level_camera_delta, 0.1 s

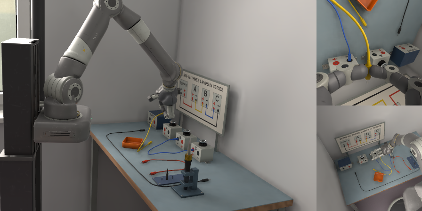R 66 499 1833, -4 84 54, -43 -50 75, 1, tips 0 -15 158, 30 108 170, 0 10 161, -30 96 176. Camera 1487, 2 24 97, 100 -7 0

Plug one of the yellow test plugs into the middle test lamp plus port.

R508550490498499508499t500517489i500500500m500471478r500500500
